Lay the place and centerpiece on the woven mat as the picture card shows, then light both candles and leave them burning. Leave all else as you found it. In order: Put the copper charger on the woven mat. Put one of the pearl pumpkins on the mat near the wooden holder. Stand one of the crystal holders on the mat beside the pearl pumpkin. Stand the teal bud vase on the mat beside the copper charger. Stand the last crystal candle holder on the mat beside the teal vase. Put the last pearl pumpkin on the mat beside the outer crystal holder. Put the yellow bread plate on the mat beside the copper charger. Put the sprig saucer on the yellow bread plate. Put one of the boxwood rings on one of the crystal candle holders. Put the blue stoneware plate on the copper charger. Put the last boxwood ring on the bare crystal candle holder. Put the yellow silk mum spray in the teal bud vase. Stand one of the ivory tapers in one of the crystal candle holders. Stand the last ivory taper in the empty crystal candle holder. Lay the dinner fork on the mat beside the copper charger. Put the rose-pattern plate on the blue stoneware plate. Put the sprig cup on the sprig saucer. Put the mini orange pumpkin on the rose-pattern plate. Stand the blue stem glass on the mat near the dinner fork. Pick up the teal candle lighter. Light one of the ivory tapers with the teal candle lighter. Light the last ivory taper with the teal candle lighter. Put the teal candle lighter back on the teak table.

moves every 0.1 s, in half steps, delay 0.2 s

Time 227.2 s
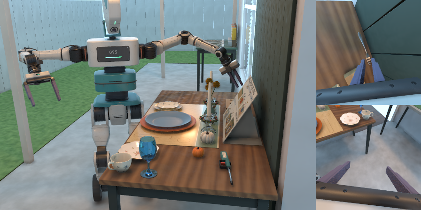C518 R351624647539579453423500436128e290575746 L641642773549587492581452467022e547561819

L527536515498480517500
L519522509499488510500
L511510505502494504500
hold
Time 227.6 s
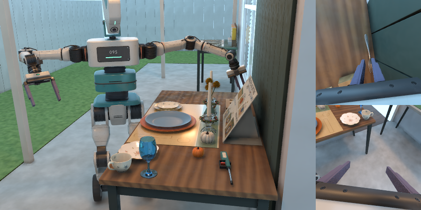C518 R351624647539579453423500436128e290575746 L648652777534594497592466482022e557570805

hold
hold
L507514498
L516532498
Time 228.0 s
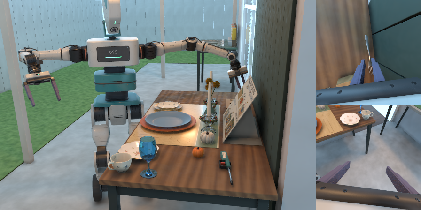C518 R351624647539579453423500436128e290575746 L649653777534594498593466483022e558570804

L521546495499500499500
L523550497
L523550497
L520548497500500500500
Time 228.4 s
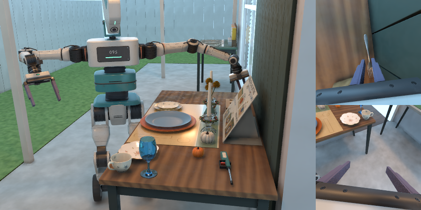C518 R351624647539579453423500436128e290575746 L653662776534594497592466483022e560575797

L516540498
L514524500
L508508500
hold
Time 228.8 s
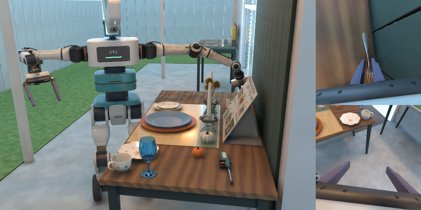C518 R351624647539579453423500436128e290575746 L656670776534594497592466483023e563580785

hold
hold
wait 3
L497504500
hold
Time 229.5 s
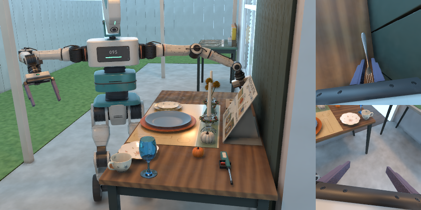C518 R351624647539579453423500436128e290575746 L657670776535594497592465483022e563580784

hold
L497504500500500500478
L496506502
hold
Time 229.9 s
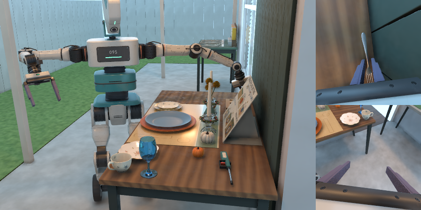C518 R351625647539579453423500436128e290575746 L657670776535594497592465483022e563580785

hold
hold
hold
hold
hold
